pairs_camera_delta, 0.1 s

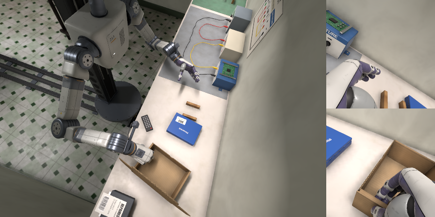R -79 217 833, 4 21 98, 87 48 -14, 4, tips 16 37 124, 20 57 126, 4 56 125, -12 54 122, -27 53 109. L 153 -176 982, 3 99 -14, -99 0 -16, 96, tips 15 12 123, 21 -106 124, 4 -106 125, -13 -107 122, -28 -104 102. Base. Camera 1720, 10 -43 -90

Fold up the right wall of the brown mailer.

R: position x=-38 y=+5 z=-7 rotation rx=+1.1 ry=-4.5 rz=-9.4 grip=-4 thumb thumb_x=+1 thumb_y=+23 thumb_z=-10 index index_x=+0 index_y=-15 index_z=-6 middle middle_x=+0 middle_y=-5 middle_z=-2 ring ring_x=+0 ring_y=-2 ring_z=-1 little little_x=+0 little_y=+0 little_z=+0 | L: position x=+0 y=+0 z=+0 rotation rx=+0.0 ry=+0.0 rz=-0.1 | base forward=+0 left=+0 turn_left=+0.0
